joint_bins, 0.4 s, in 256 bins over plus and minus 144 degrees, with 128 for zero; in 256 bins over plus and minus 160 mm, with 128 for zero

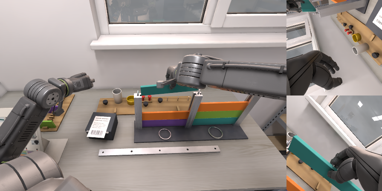R joints 112 0 -107 88 60 -47 72, 540 183 281, 25 12 -96, 77 58 27, 4, tips 13 30 104, 21 46 105, 5 46 105, -9 36 47, -18 35 43. L joints -31 42 53 133 49 -57 -57, 396 514 247, 53 70 -47, -80 60 0, 17, tips 13 -24 105, 20 -54 106, 5 -54 105, -8 -34 55, -18 -33 50. Torso joints 676. Base. Head 32 41. Camera 124 47 604, 63 40 -66, 53 -85 0

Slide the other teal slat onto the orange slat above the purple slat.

128 128 128 128 128 128 128 0 128 128 128 128 128 128 128 128 128 128 128 128 128 128 128 133 119 123 127 101 123 138 56 128 128 128 128 128 128 128 128 128 128 128 128 128 128 128 128 128 128 128 128 128
